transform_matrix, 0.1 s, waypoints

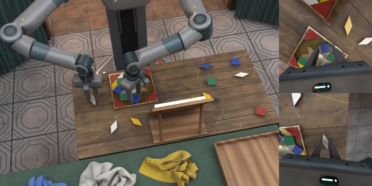R 537 -263 21, 0 0 -100, -24 -97 0, 28. L 580 -60 31, 0 0 -100, 71 -71 0, 57. Base. Camera 1609 -151 1471, -59 7 -81, 18 98 -5
right matrix: 0.972 -0.235 0.003 0.537 -0.235 -0.972 -0.002 -0.263 0.003 0.001 -1.000 0.021; gripper: 0.028
left matrix: 0.707 0.707 0.000 0.580 0.707 -0.707 0.003 -0.060 0.002 -0.002 -1.000 0.031; gripper: 0.057
base: 0.000 0.000 0.000

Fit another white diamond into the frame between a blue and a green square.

right matrix: 0.986 -0.167 0.002 0.539 -0.167 -0.986 0.000 -0.238 0.002 0.000 -1.000 0.051; gripper: 0.024
left matrix: 0.646 0.763 0.001 0.569 0.763 -0.646 0.001 -0.013 0.002 0.000 -1.000 0.048
